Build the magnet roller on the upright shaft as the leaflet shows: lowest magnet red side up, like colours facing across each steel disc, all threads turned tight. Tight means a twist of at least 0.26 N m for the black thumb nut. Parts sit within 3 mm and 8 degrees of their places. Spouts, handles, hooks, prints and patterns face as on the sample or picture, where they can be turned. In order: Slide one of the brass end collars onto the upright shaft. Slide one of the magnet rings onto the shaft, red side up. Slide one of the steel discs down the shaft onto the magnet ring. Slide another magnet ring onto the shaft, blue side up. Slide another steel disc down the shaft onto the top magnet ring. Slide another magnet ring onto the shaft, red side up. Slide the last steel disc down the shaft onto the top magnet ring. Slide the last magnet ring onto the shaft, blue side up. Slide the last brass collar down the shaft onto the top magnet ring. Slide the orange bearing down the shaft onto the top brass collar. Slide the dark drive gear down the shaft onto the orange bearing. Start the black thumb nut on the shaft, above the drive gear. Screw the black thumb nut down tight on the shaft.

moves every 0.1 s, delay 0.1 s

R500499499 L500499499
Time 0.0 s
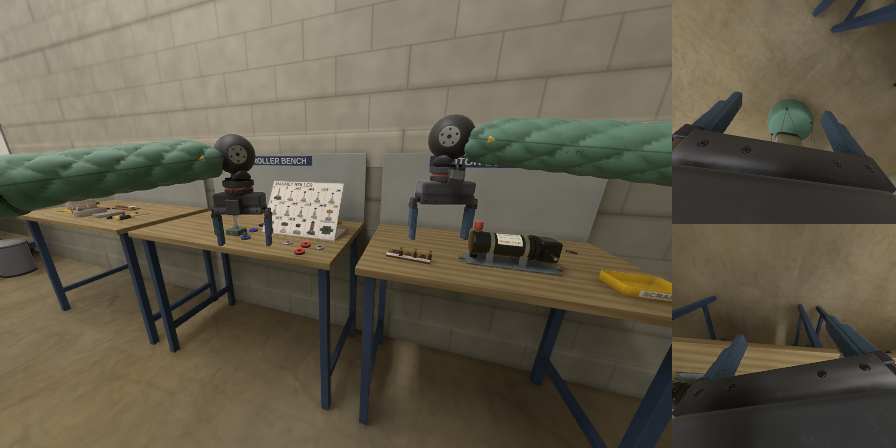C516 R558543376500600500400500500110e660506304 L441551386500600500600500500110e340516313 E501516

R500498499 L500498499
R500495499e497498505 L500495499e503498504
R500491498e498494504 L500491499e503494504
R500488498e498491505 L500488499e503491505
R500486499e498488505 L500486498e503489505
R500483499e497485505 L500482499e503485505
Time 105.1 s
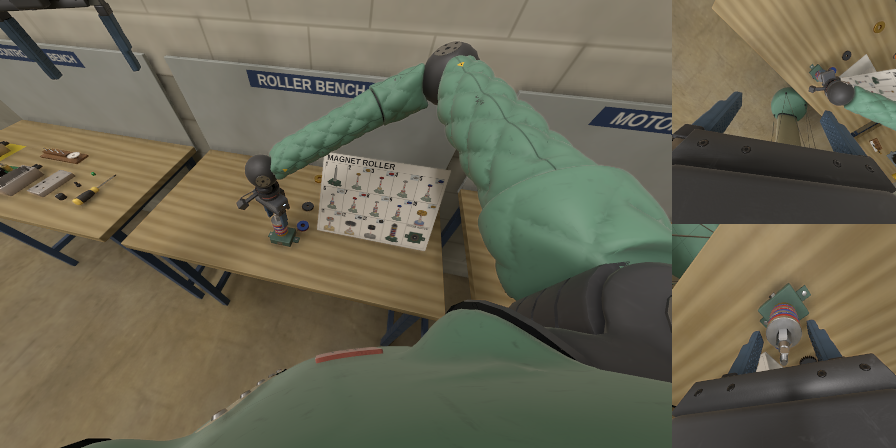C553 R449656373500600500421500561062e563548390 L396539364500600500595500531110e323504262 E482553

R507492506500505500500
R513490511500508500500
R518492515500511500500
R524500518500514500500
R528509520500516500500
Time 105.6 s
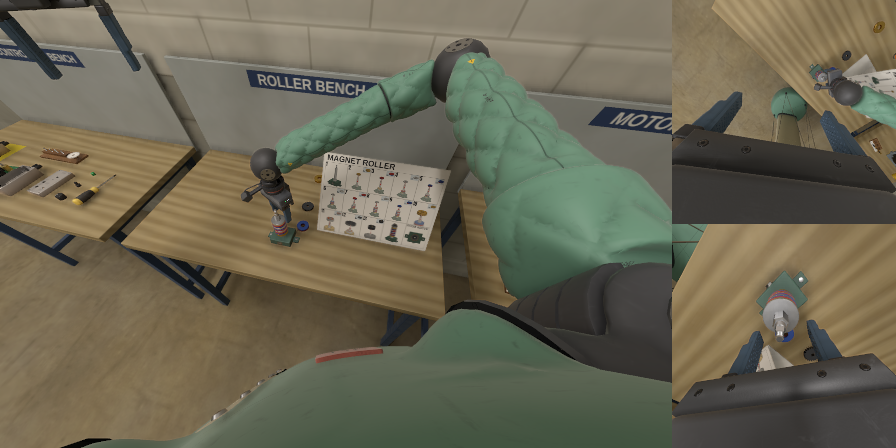C553 R455653379500600500430500571062e572547390 L396539364500600500595500531110e323504262 E482553

R527519517500517500500e517513498
R522525513500517500500
R516527508500515500500
R510524505500512500500
R506520502500510500500
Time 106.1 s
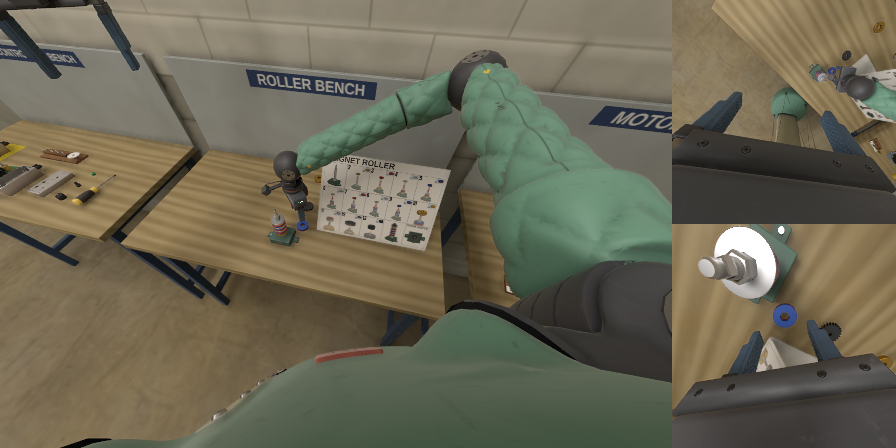C553 R465665386500600500454500589062e579554388 L395539364500600500595500531110e323504262 E482553

R504517500500508500500
R503512500501506500500
R502507500501504500500
R501503499
hold
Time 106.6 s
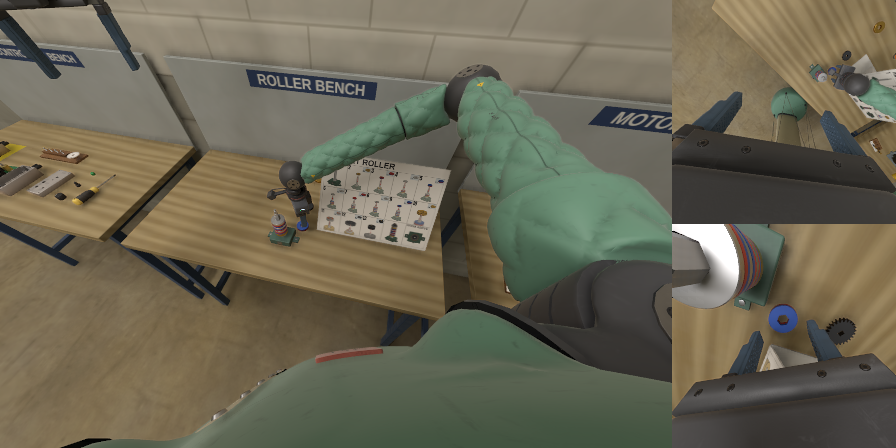C553 R466672387500600500465500594062e579558388 L395539364500600500595500531110e323504262 E482553

hold
hold
R500506498
R499513497e489510501
R499519498
R500518500500500501500
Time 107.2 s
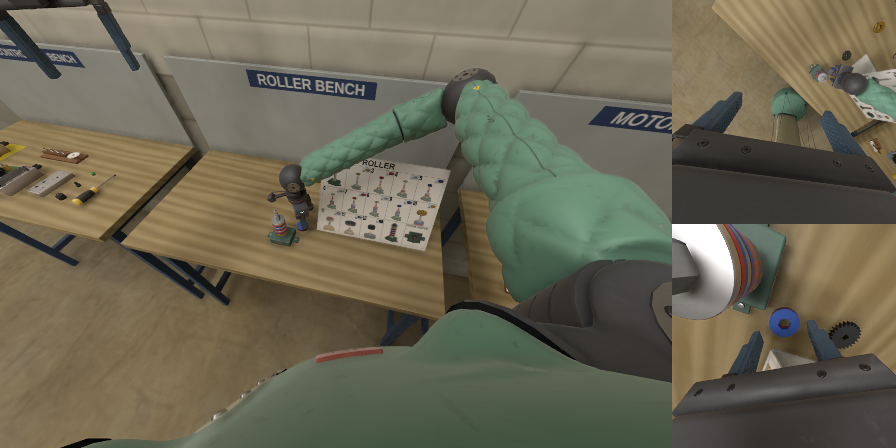C553 R466676387500600500464500593062e576561389 L395539364500600500595500531110e323504262 E482553

R501516499
R502511499
R502505499
R501502499
hold
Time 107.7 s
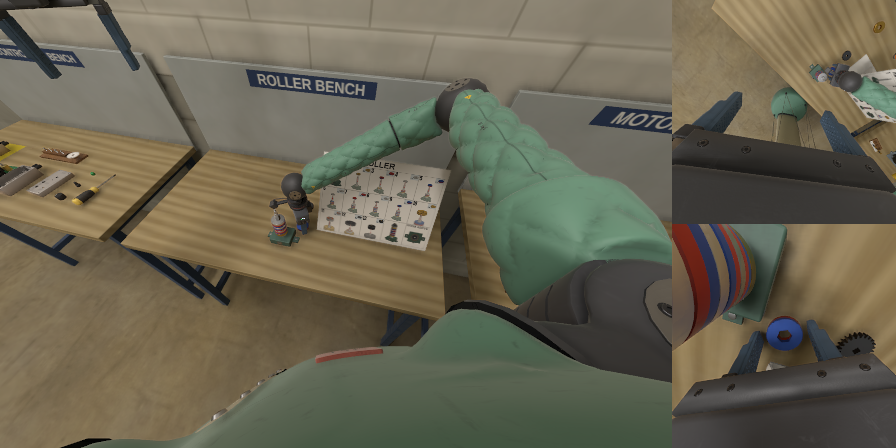C553 R466683386499600500464500593062e576565388 L396539364500600500595500531110e323504262 E482553

R501499500
R501499500500500500460
R501499499500500500460
R502498499500500500460
R502498499500500500460
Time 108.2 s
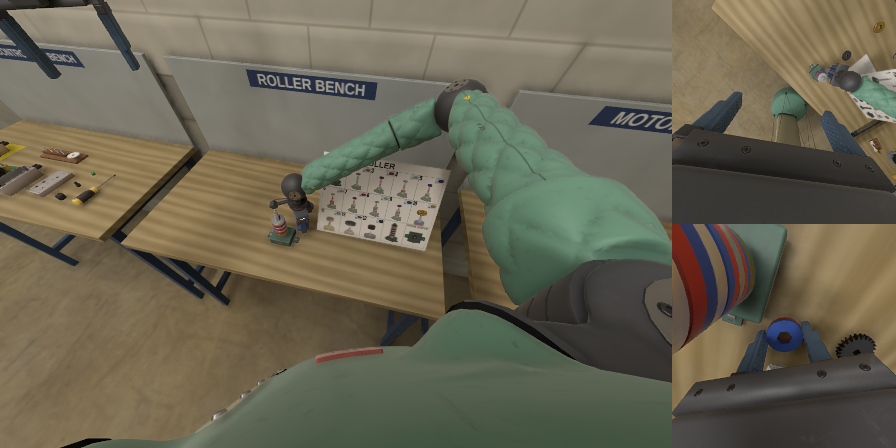C553 R466683387500600500464500593047e576565388 L395539364500600500595500531110e323504262 E482553

R501498499500500500490
R501498499500500500490
R501498500500500500490
hold
R501499499
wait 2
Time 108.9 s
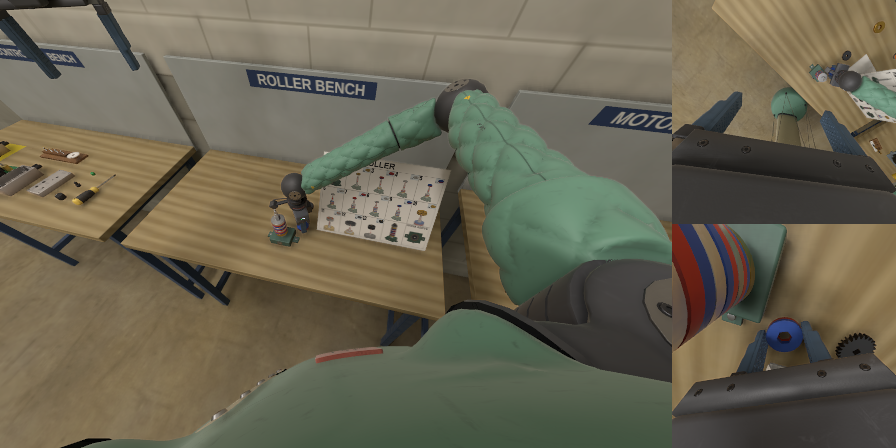C553 R466683387500600500464500593047e576565388 L395539364500600500595500531110e323504262 E482553

hold
R501492499500501500500
R501484499500503500500
R501474499501505500500
R501466499500506500500e501485501
R500457498500508500500e503479501
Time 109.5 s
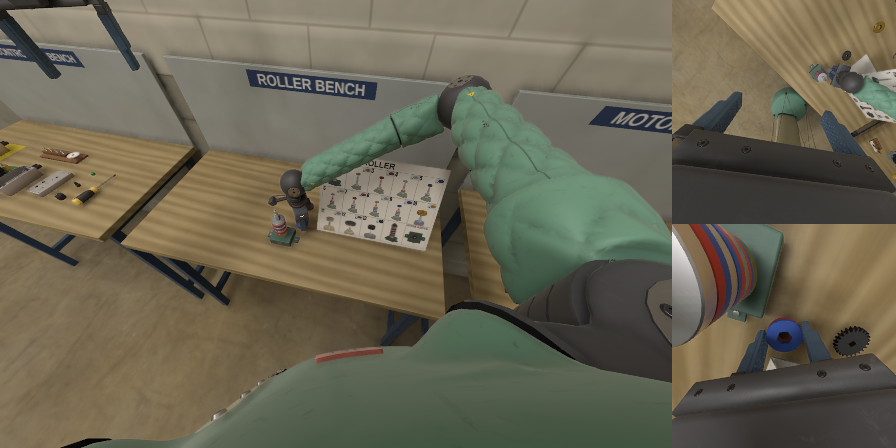C553 R466676386500600500469500595047e578559388 L395539364500600500595500531110e323504262 E482553

R498451497500510500500e502476501
R496447495500511500500
R494445494500511500500
R492446493500511500500
R489448490500511500500e492477501
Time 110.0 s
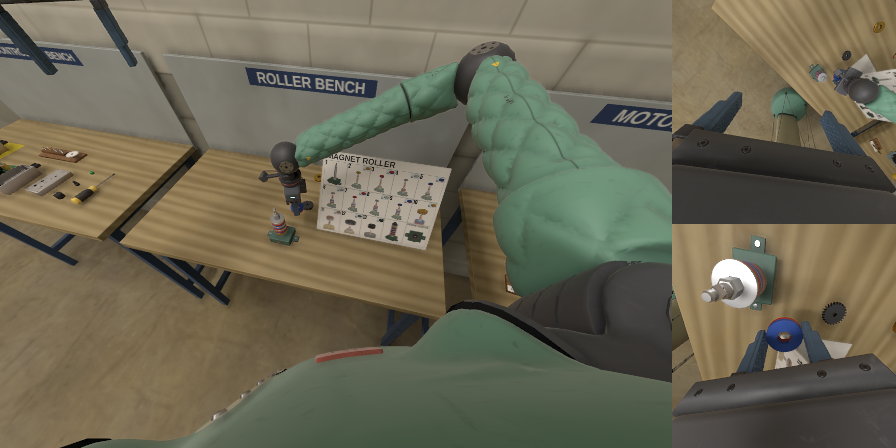C553 R463648385500600500487500599047e581544388 L395538364500600500595500531110e323503262 E482553

R484454485500510500500e484479501
R479462482500509500500e477482502
R477479480499509500500
R476488482500508500500
R484507485500506500500
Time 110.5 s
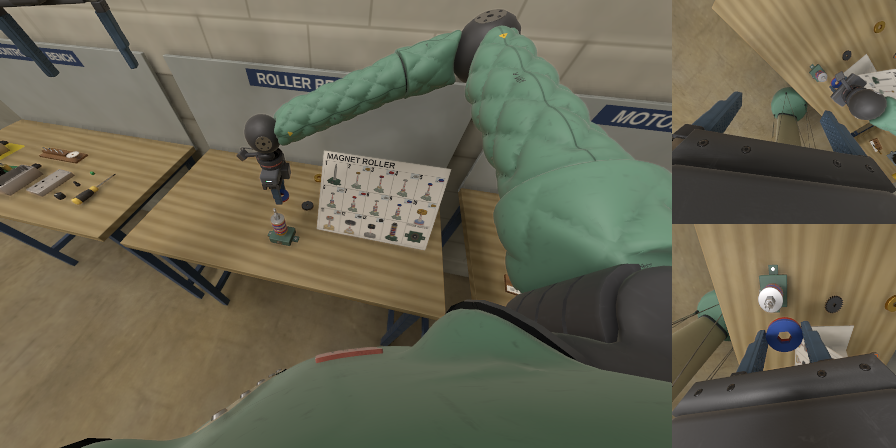C553 R453631377500600500506500600047e571536389 L395538364500600500595500531110e323504262 E482553

R491514491500504500500
R497515496500503500500
R501510498500503501500
R502504499
hold
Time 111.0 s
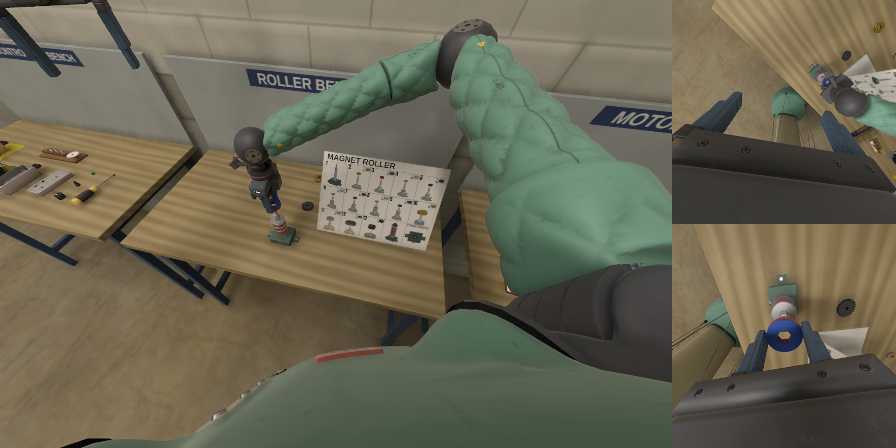C553 R449637373500600500512500599047e568540390 L396539364500600500595500531110e323503262 E482553

hold
hold
hold
hold
R501504500500500499500
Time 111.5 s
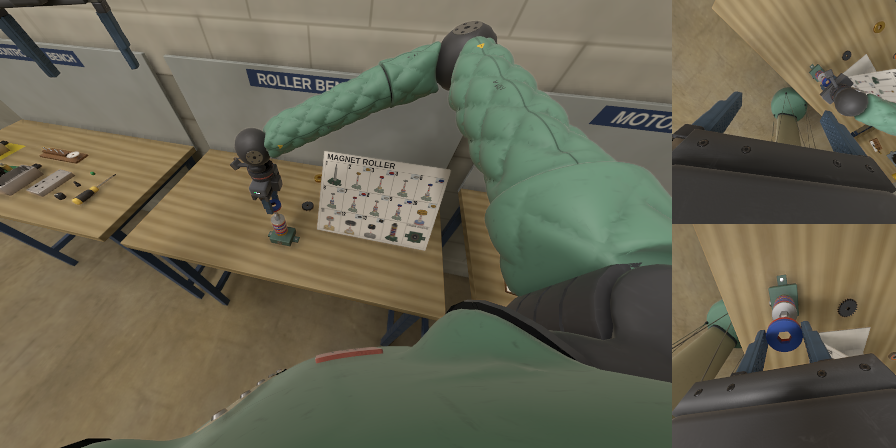C553 R449637373500600500512500599047e567540390 L396539364500600500595500531110e323504262 E482553

R500511500
R500516499
R500518499
R501517499
R502515499
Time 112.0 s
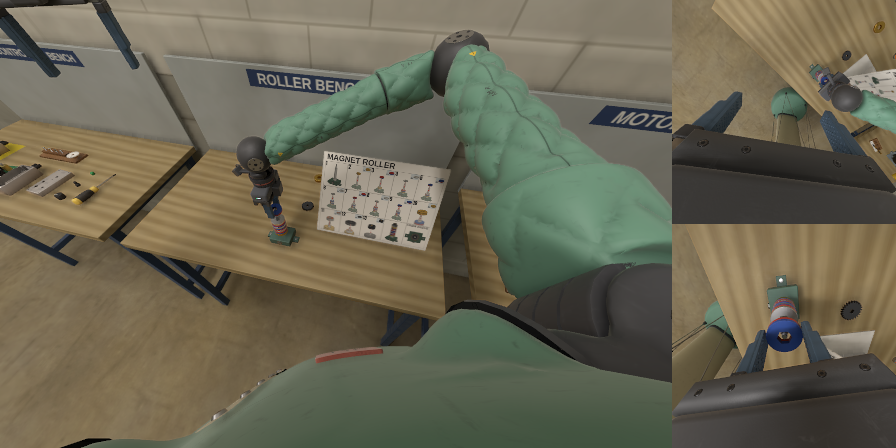C553 R448645374501600500512500599047e565546390 L396539364500600500595500531110e323504262 E482553

R502514499e494511501
R501512499e493510502
R501510499e492509501
R502509499
R501502500
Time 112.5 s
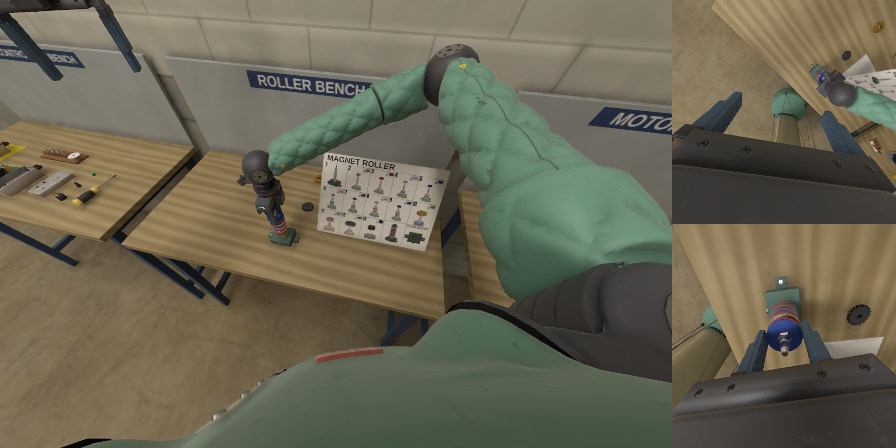C553 R448653374501600500512500599047e564549390 L396539364500600500595500531110e323504262 E482553

hold
hold
R502499499500500500515
hold
hold
R501499499
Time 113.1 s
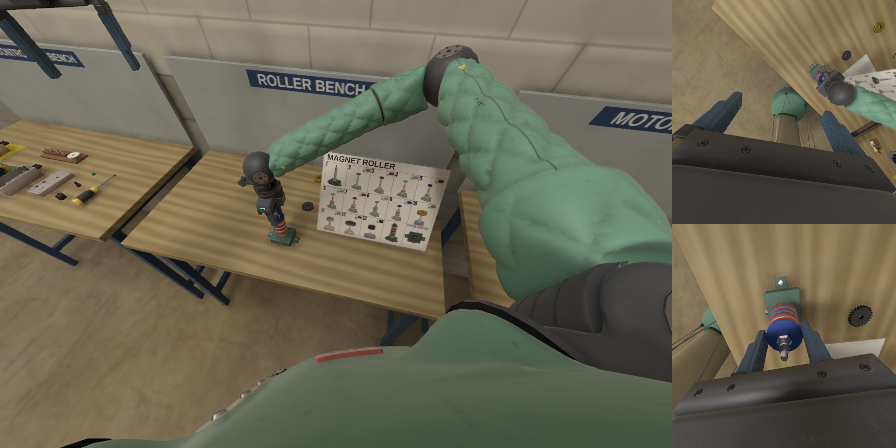C553 R448654374500600500512500599062e564550390 L396539364500600500595500531110e323504262 E482553

hold
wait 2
R506494499
R512488499501499500500
R518481499501498500500
R523476501500498500500
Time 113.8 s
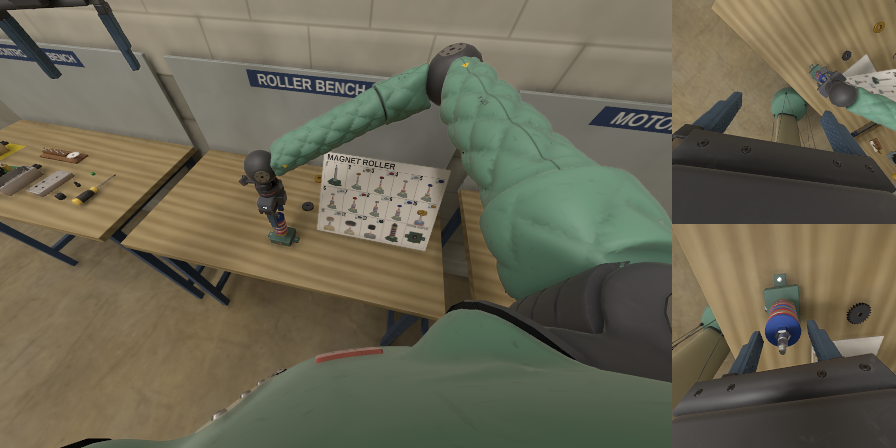C553 R451651373501600501511499599062e568547390 L396539364500600500595500531110e323504262 E482553

R528470509500498500500
R529469518500498500500
R525473531499497500500e526488495
R519482543499497500500e519492496
R512492550500497500500e510499498
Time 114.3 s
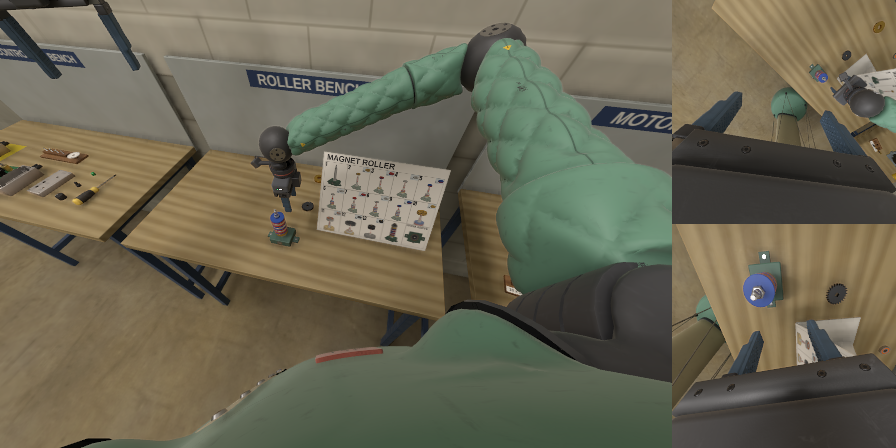C553 R464637384500600500507500600062e584539388 L396539364500600500595500531110e323504262 E482553

R507500551500497500500e502506500
R505507552500497500500e496511502
R505511552501498500500
R506514550501498500500
R506517549501497500500
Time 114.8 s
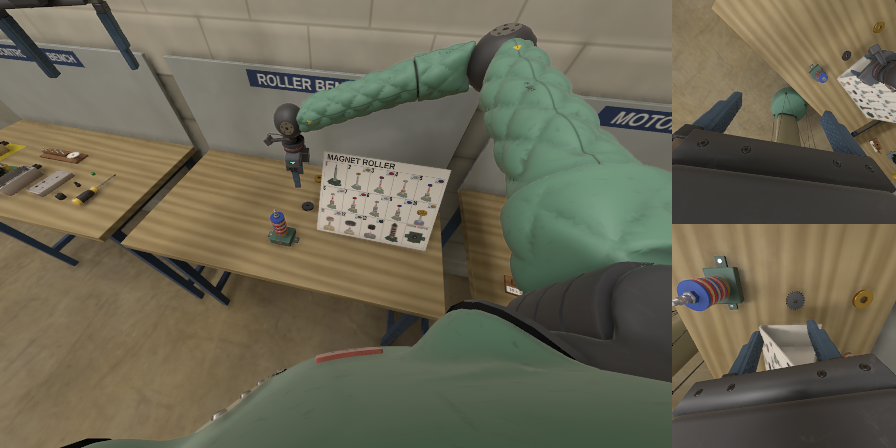C553 R467640412500600500502500600062e584543387 L395539364500600500595500531110e323504262 E482553

R507519548501497501500
R508521547501497501500
R510524546501497500500e480523504
R511524543501497500500e478521504
R513526540
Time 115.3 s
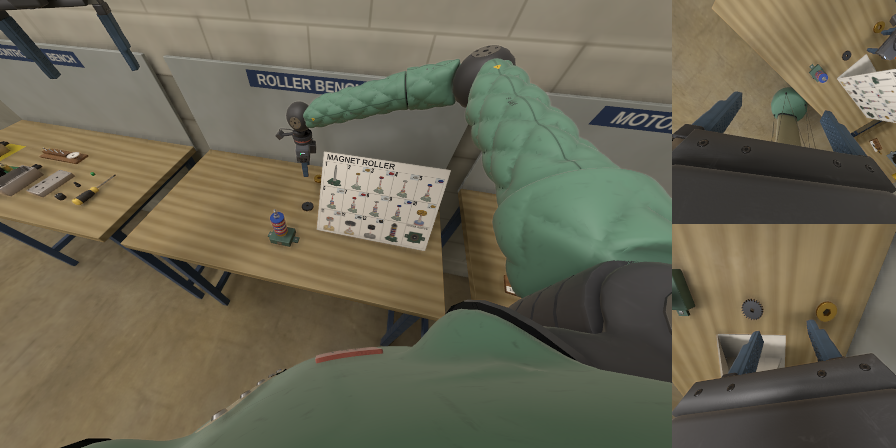C553 R470651437500600500497500600062e579551388 L395539364500600500595500531110e323504262 E482553

R515527537501498500500
R514526529500497500500
R513524523
R511521516501499501500
R508517511501499501500
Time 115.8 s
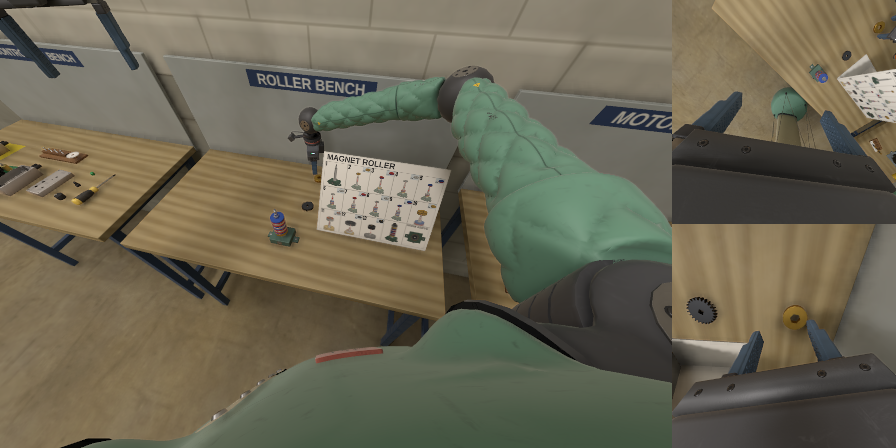C553 R477666454500600499493501600062e575561388 L395539363500600500595500531110e323504261 E482553

R506514506501499500500
R503510502
hold
R501500499
hold
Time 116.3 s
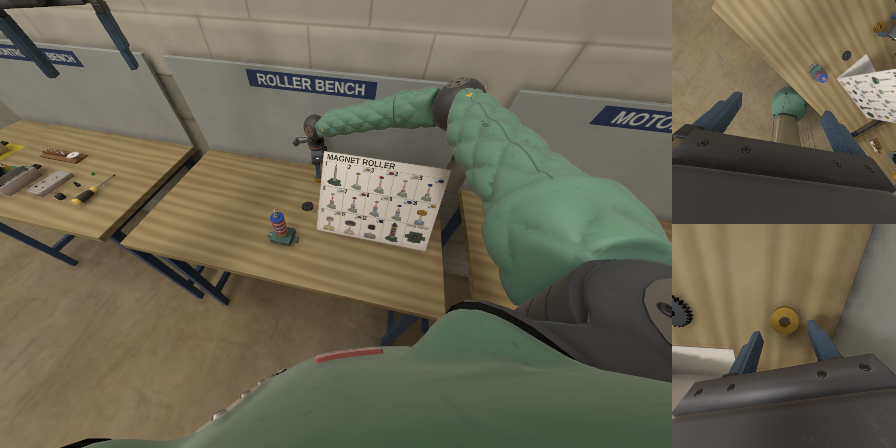C553 R479671456500600500492500600062e574564388 L395539363500600500595500531110e323504261 E482553

hold
R502507499
R502515500
R501520500499499500500
R501520500
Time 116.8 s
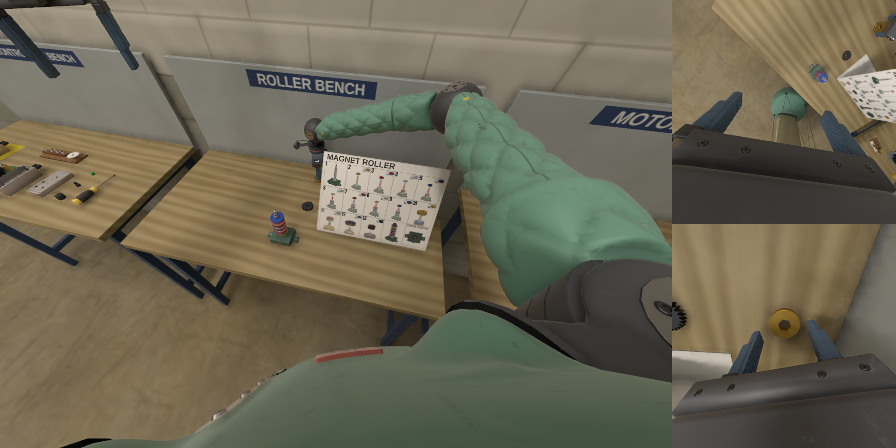C553 R479677457500600500491500600062e572568388 L395539364500600500595500531110e323504261 E482553

R502516499
R502512498
R501505499
hold
hold
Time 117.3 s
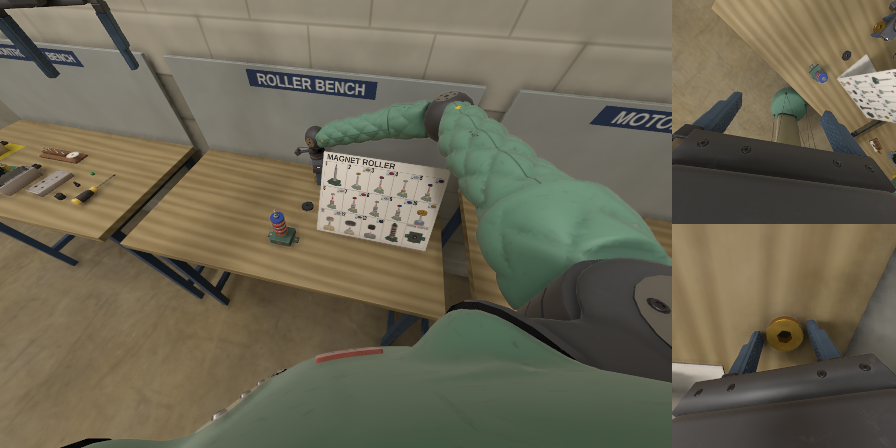C553 R479683456500600499491501600062e571571388 L395539363500600500595500531110e323504261 E482553

R501499500501500500460
R501499500501500500460
R501498499500500500460
R501498499500500500490
R501498499500500500490
R501498499500500500490
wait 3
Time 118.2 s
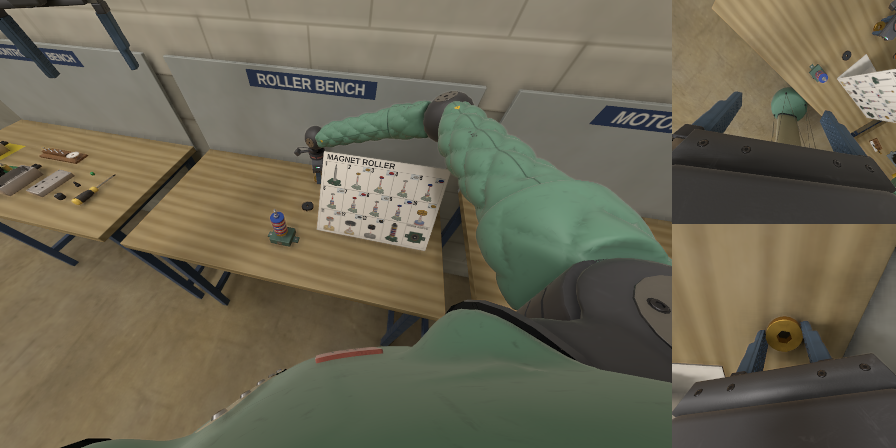C553 R479683457500600500491500600047e571571388 L395539363500600500595500531110e323504261 E482553

hold
R501492497
R500485494
R497477488e497490501
R494473479500499501500
R491468470500498500500
R489468463500498500500
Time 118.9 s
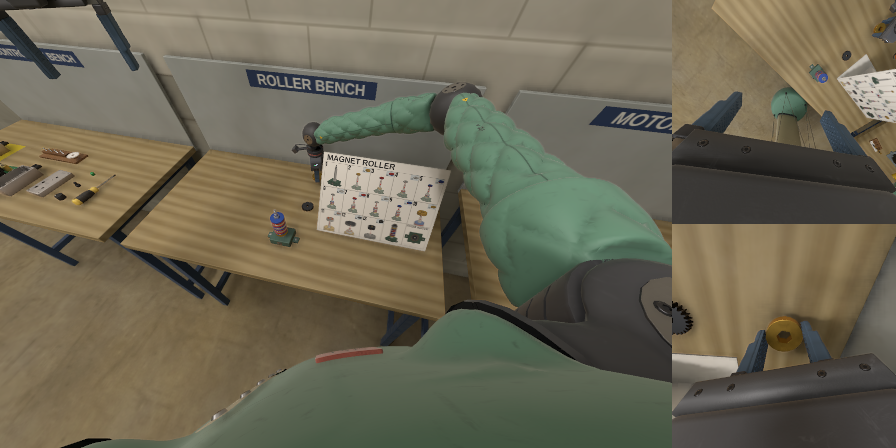C553 R477674450500600500490500599047e576563388 L395539363500600500595500531110e323504261 E482553

R486467459
R485468457499498500500
R485470456499498500500
R485470455499498500500e496485501
R484471454e492485502
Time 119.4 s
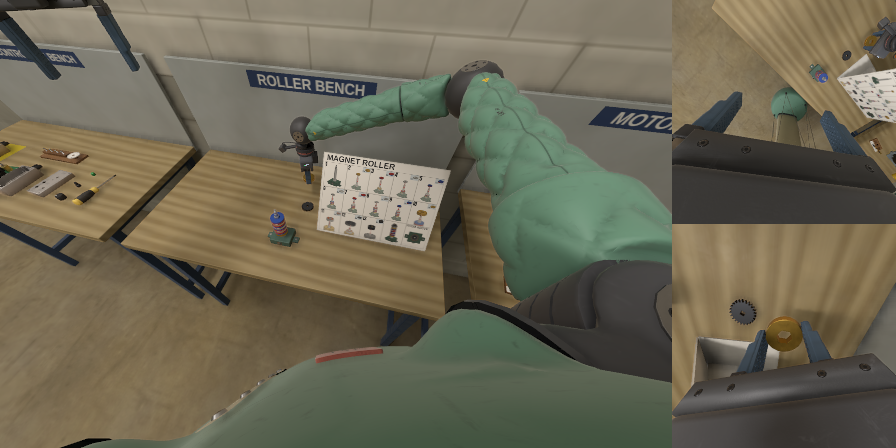C553 R469659428500600500487500599047e580553388 L395540364500600500595500531110e323504261 E482553

R484472454500498500500
R484474452500498500500
R484471453499498500500
R485475453499498500500
R484476452
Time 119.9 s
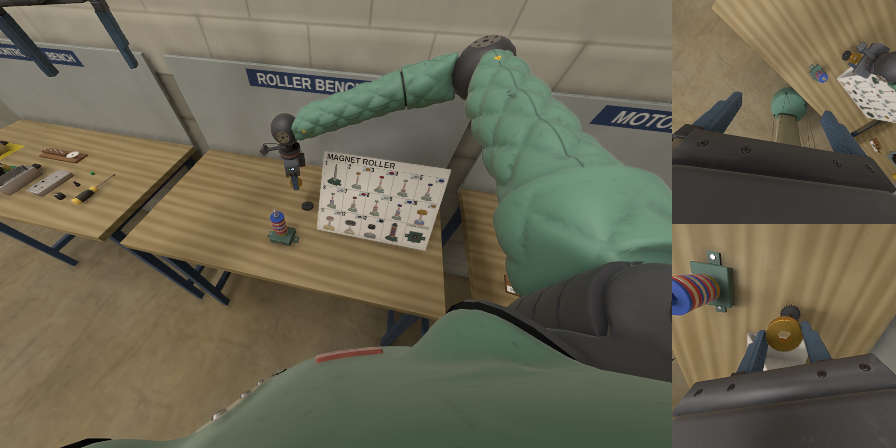C553 R460644404500600500483500599047e578544389 L395538364500600500595500531110e323504262 E482553

R484478454500498500500e483490502
R485481456e481490502
R486485459
R488490465500499500500
R491496472
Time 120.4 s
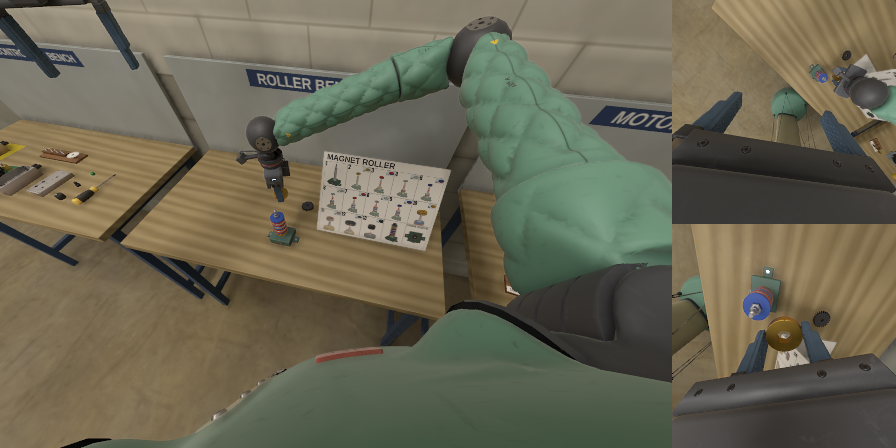C553 R452635382500600501481499598047e571538389 L395539364500600500595500531110e323504262 E482553

R494501478499499501500
R497505486499499501500
R499506493
R500504497
hold
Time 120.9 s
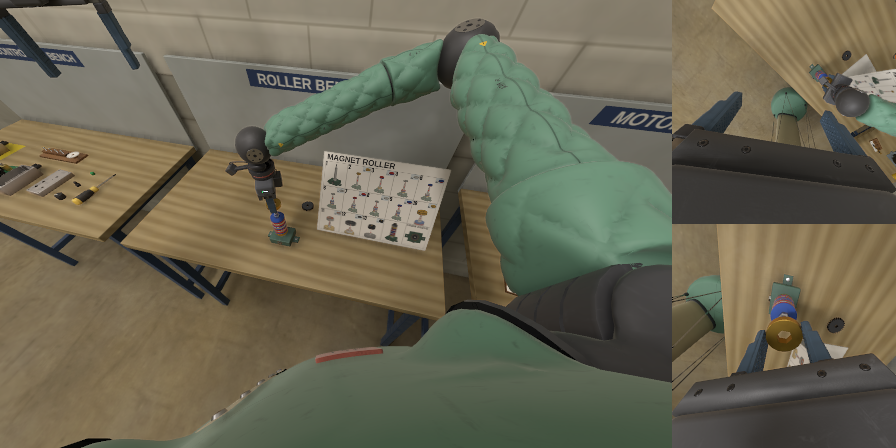C553 R449637373499600500480500598047e568540390 L396539364500600500595500531110e323504262 E482553

hold
hold
R502505499500499499500
R501512499
R501518499
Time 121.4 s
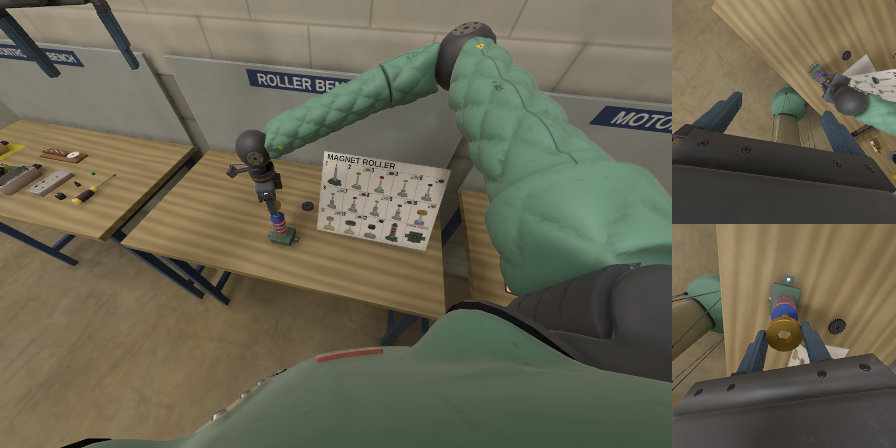C553 R449640373500600500479500598047e566542390 L396539364500600500595500531110e323504262 E482553

R501518500501500500500
R502517500e492511501
R502514499
R501511499
R501508498
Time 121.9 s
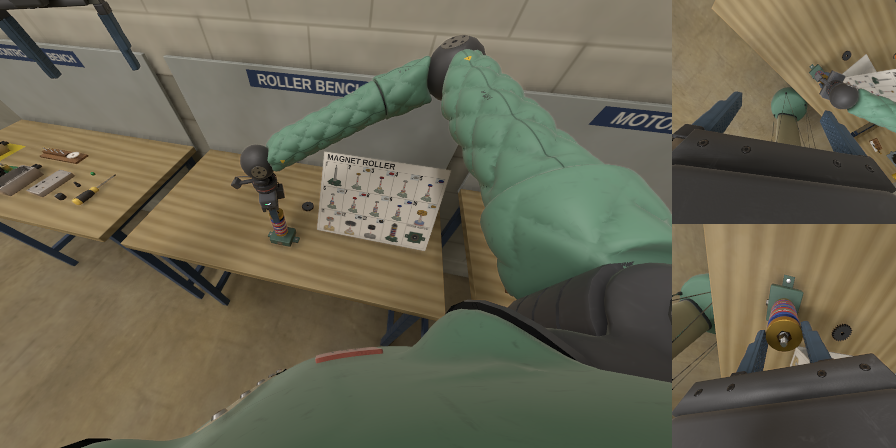C553 R449650373500600500479500598047e564547390 L396539364500600500595500531110e323504262 E482553

R501503499
hold
hold
R502499499500500500515
hold
hold
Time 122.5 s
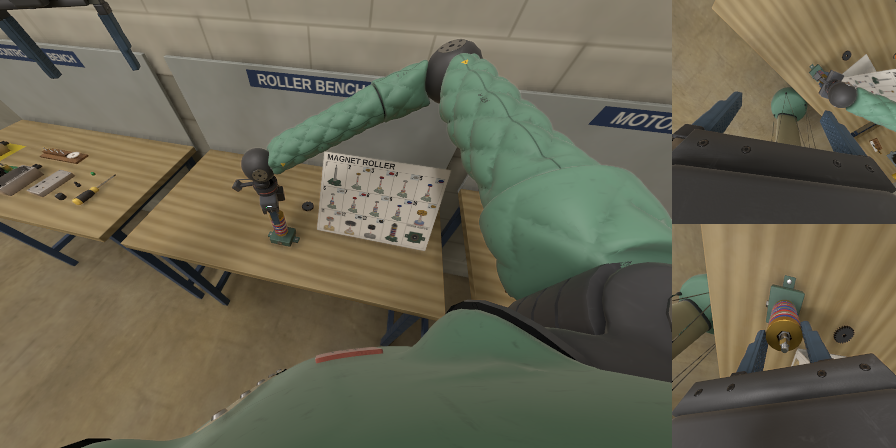C553 R449651373501600500479500598057e564547390 L396539364500600500595500531110e323504262 E482553

hold
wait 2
R505493501
R511487503500499500500
R516478507500498500500
R519472511500498500500
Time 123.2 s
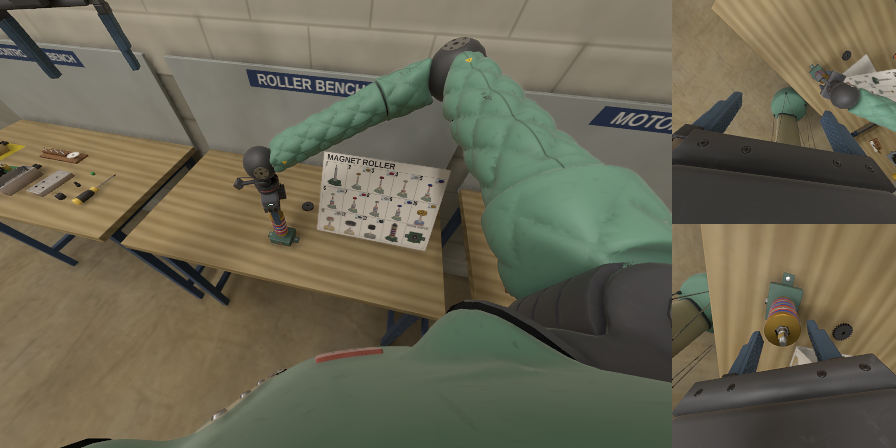C553 R452648374501600500478500597062e569545390 L396539364500600500595500531110e323504262 E482553

R521465517500497500500
R523460523500496500500e525481495
R523459527500496500500e526479494
R524458530500496500500e525483494
R524459533500496500500e526485493
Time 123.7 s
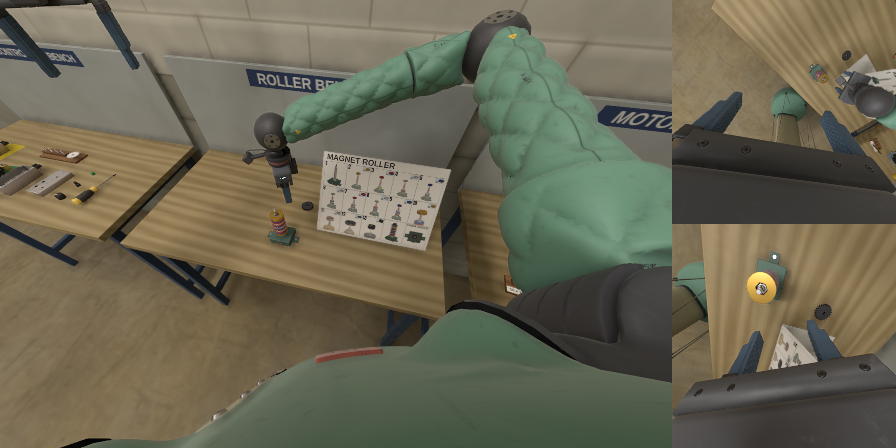C553 R462628386500600500471500596062e584533387 L396539364500600500595500531110e323503262 E482553

R525464534500496500500e523487493
R527467536500496500500
R528468538500496500500
R530475538500496500500
R533480541500496500500
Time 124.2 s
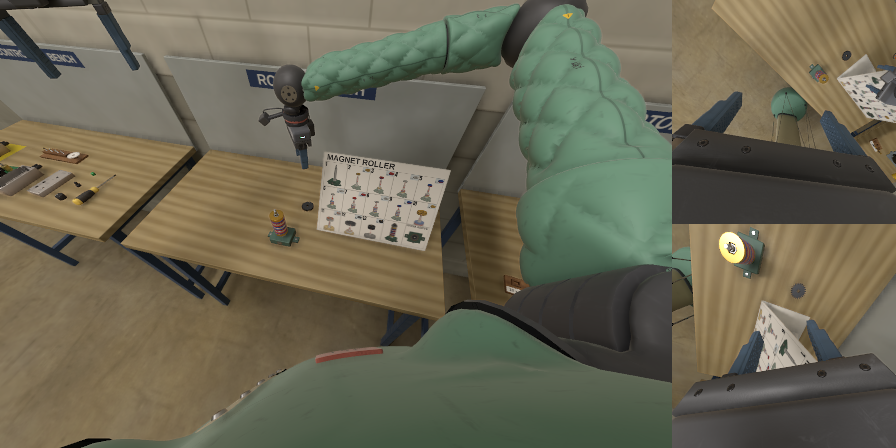C553 R475611405500600500464500593062e599527382 L395539364500600500595500531110e323504262 E482553

R536488541500496500500e516503495
R537496541500496500500e516505495
R539505539500496500500e512510497
R538514535500497500500e511515498
R538522533501497500500e511517498
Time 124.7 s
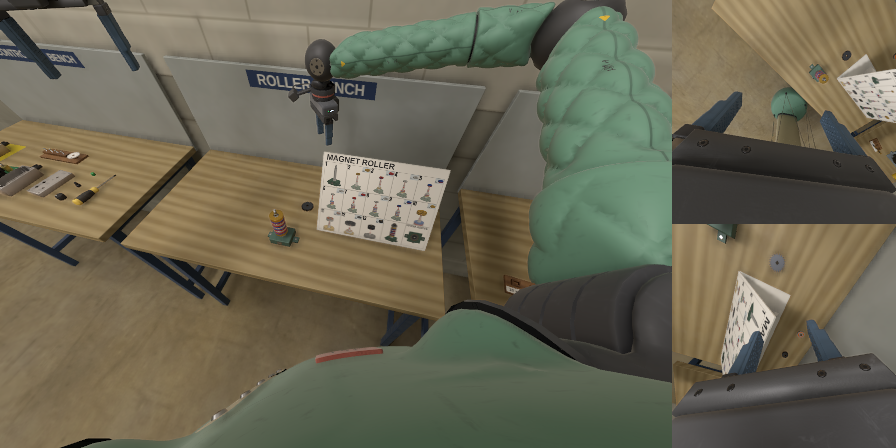C553 R493609427500600499458501591062e610530378 L395539364500600500595500531110e322504262 E482553

R537528530501496500500
R535534524501496500500
R533537521501496500500
R530541518500496500500
R529544515500496499500e499523502
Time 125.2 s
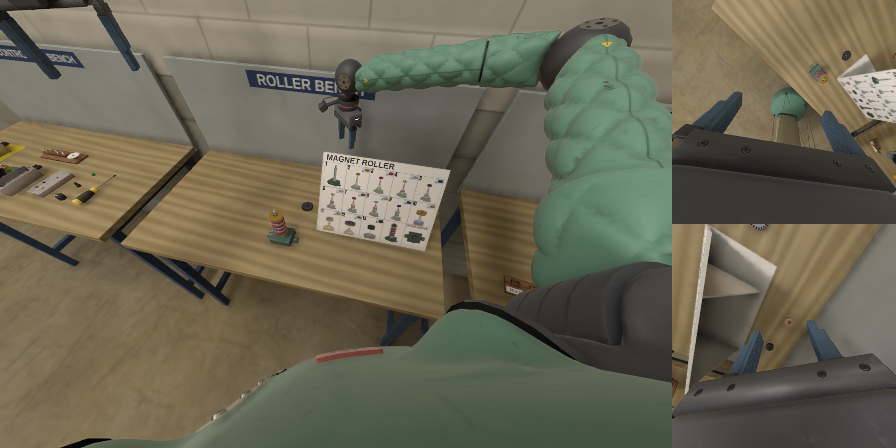C553 R512627441499600500451500587062e617540376 L395539364500600500595500531110e322504262 E482553

R525545512501496500500e495522504
R523546510501496500500e496524503
R521547508500496500500e493525505
R518545506500496500500
R514542504501497500500
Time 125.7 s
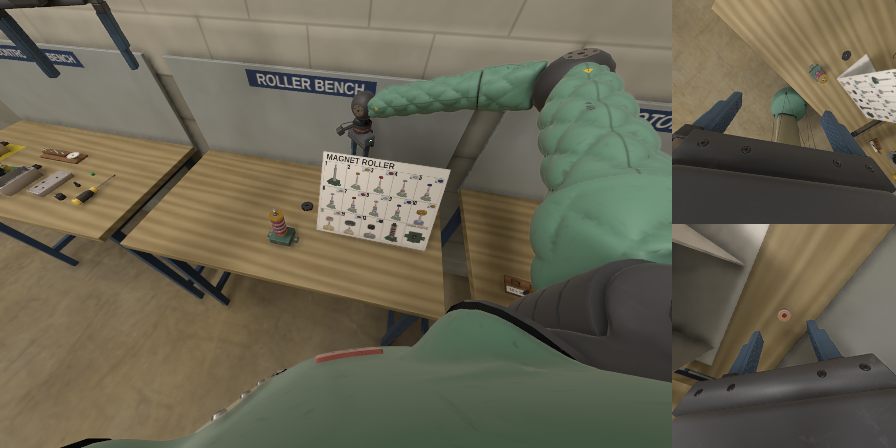C553 R524652448500600499445500584062e618550375 L395539364500600500595500531110e322504262 E482553

R511538502501497500500
R506529501
R504523500500498500500
R502517499
R501511499
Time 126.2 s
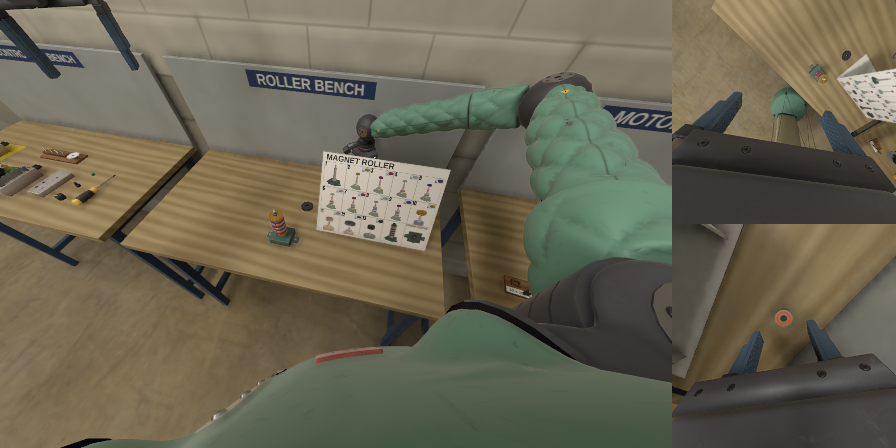C553 R529670449500600499441500581062e617559376 L395539364500600500595500531110e322504262 E482553

R500505499
hold
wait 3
R500498498
R499498498
hold
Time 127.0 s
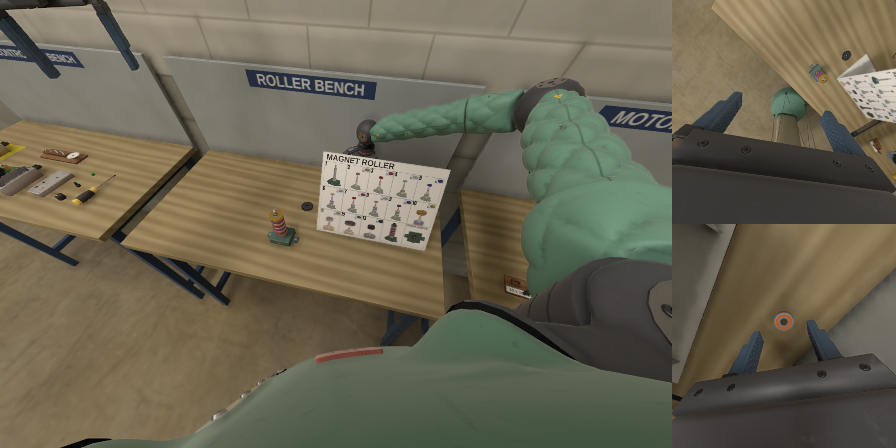C553 R529672449500600500441500581062e616560376 L395539364500600500595500531110e322504262 E482553

R499498499
hold
hold
R501505499500499500484
R501513499e486509506
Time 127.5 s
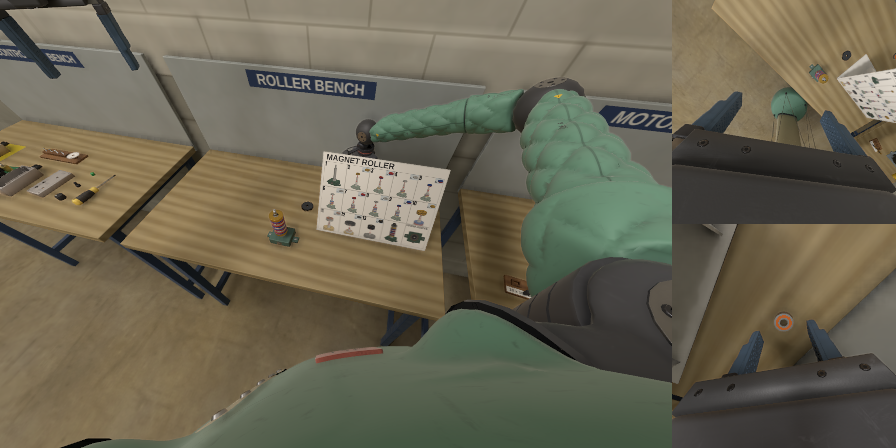C553 R528673449500600500441500581062e616560376 L395539364500600500595500531110e322504262 E482553

R501518499
R500517500501500500500
R500514499
R500509498
R500504498
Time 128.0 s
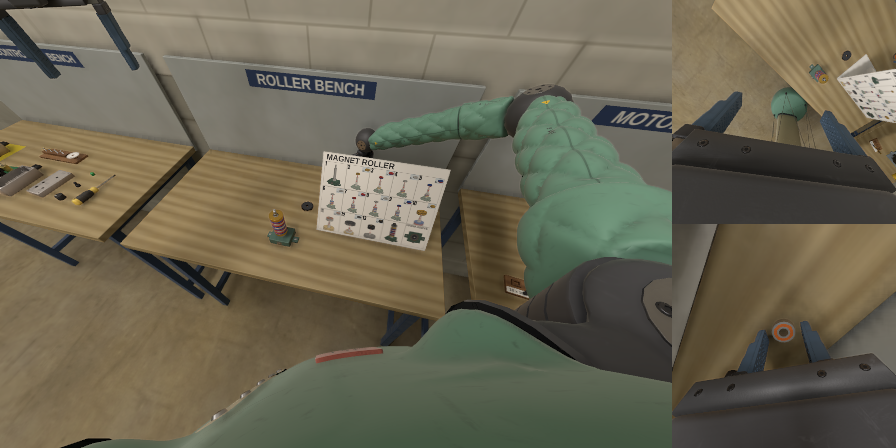C553 R529682449500600500441500580046e614564377 L395539364500600500595500531110e322504261 E482553

R500501499
hold
hold
R500498499500500500460
R500498499500500500460
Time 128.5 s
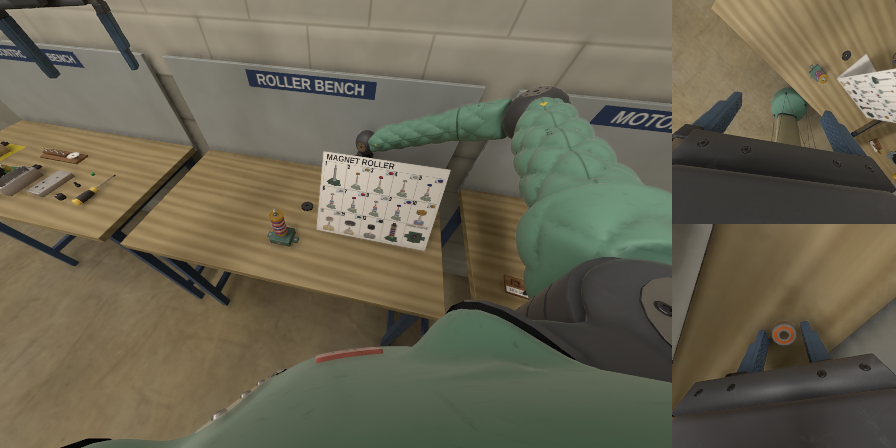C553 R529683449500600500441500580042e613564377 L395539364500600500595500531110e322504262 E482553

R500498499500500500460
hold
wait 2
R500491499
R499483499
R497473499500500499500
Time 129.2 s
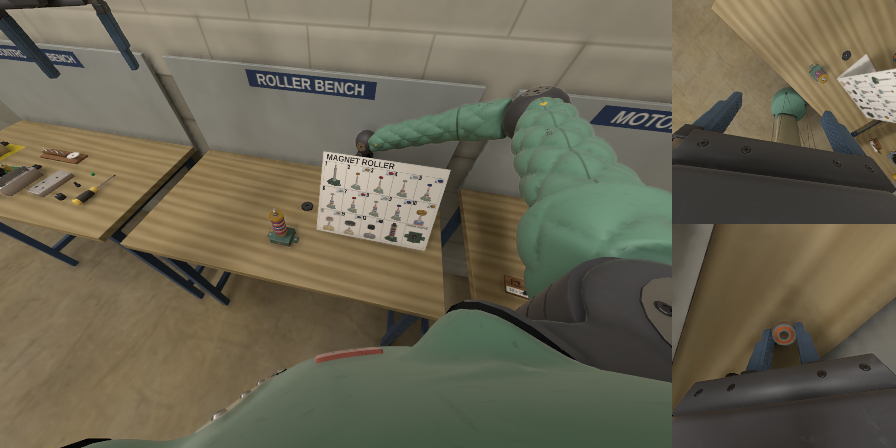C553 R529681449500600500441500580031e614563377 L395539364500600500595500531110e322504262 E482553

R493466498
R487458499e490485506
R481453499e487481507
R474451498
R468453497
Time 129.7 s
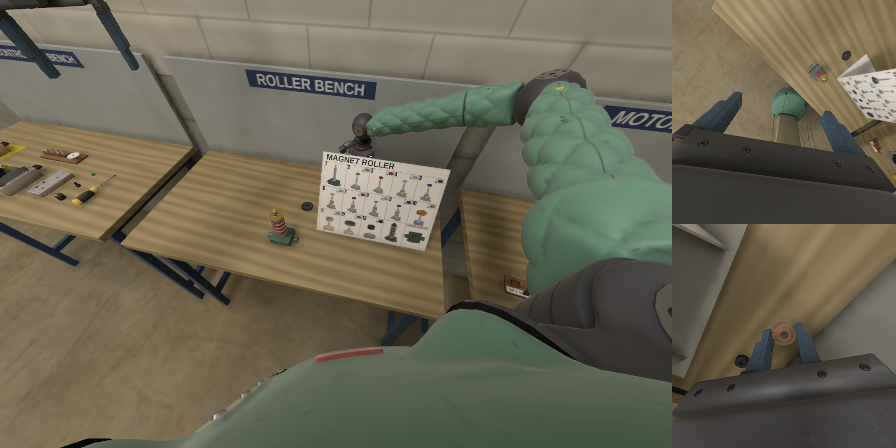C553 R522662449500600500441500580031e613553378 L395539364500600500595500531110e322504262 E482553

R464458494
R461459492
R460464489
R458467487e467487512
R456470483
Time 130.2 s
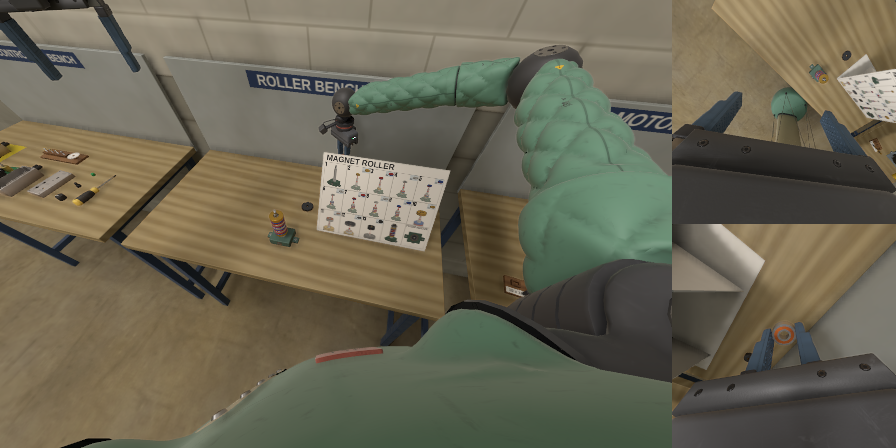C553 R502641446501600500441500580031e604545382 L395540364500600500595500531110e322504262 E482553

R455472480
R456477476
R457480472
R460484469
R461486465e470496507
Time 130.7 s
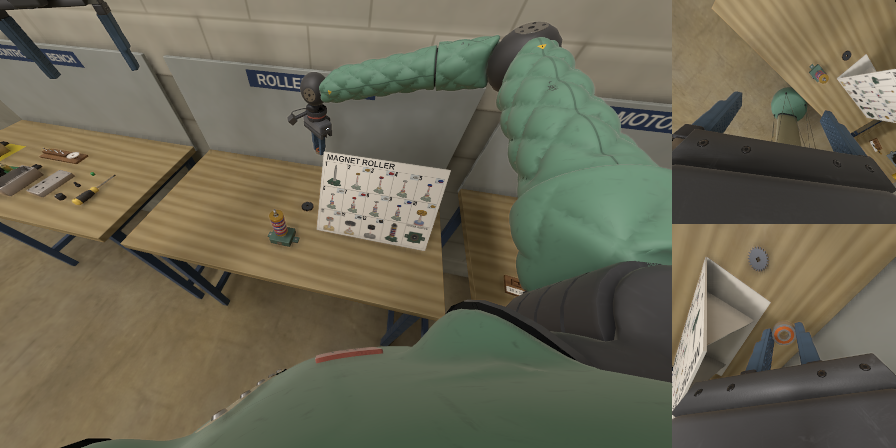C553 R479628434501600500441500580031e591539385 L395539364500600500595500531110e323504262 E482553

R464490460e471494506
R467493457
R470496454
R474499452
R478503450
